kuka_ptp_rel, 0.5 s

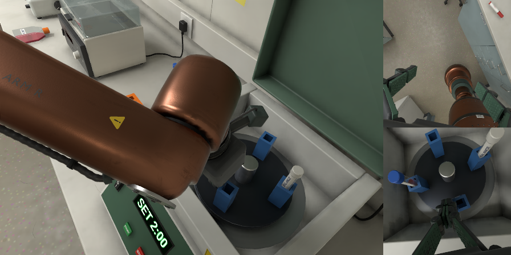R joints 120 9 122 120 92 63 -67, 511 -556 192, 25 -18 -95, -60 -80 -1, 0. L joints 135 83 -111 84 -58 104 -156, 485 349 434, 0 0 -100, 0 -100 0, 138. Torso joints 435. Camera 264 -524 608, 66 7 -75, 18 -98 6

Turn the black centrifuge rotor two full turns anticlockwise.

R: PTP_REL {A1 -5.09, A2 12.42, A3 -2.84, A4 -11.47, A5 -1.96, A6 1.35, A7 -2.24}
L: PTP_REL {A1 -0.04, A2 0.03, A3 -0.02, A4 -0.04, A5 -0.02, A6 -0.01, A7 -0.08}
